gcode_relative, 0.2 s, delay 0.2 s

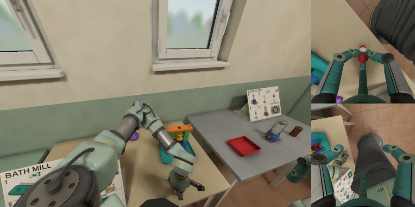R 345 -127 409, 2 1 -100, -95 -31 -2, 104, tips 0 -60 147, 52 30 146, -52 30 147. L 344 131 59, 0 -1 -100, -74 -67 0, 13, tips 0 14 146, 13 -7 146, -13 -8 146. Base. Head 41 30. Camera 95 59 686, 66 56 -50, 65 -76 0

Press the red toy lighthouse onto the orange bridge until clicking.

T2 G91 G1 X20.0 Y7.1 Z28.9 A-0.1 B0.1 C0.6 S0.0
